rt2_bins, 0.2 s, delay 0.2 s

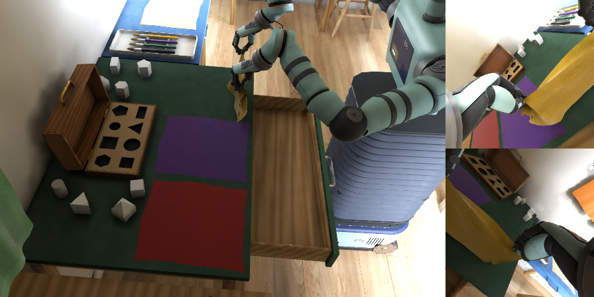R 616 -60 967, 1 0 -100, 100 -2 1, 0, tips 15 42 101, 18 53 105, 5 49 104. L 626 128 967, 1 0 -100, -100 3 -1, 0, tips 12 -42 100, 19 -44 106, 3 -40 107. Base. Camera 681 1032 1728, -1 -65 -76, -100 -4 5

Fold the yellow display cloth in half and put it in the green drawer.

0 109 141 126 128 128 128 255 128 128 128 128 128 128 128 128 128 110 141 126 128 128 128 255 128 128 128 128 128 128 128 128 128 128 128 128
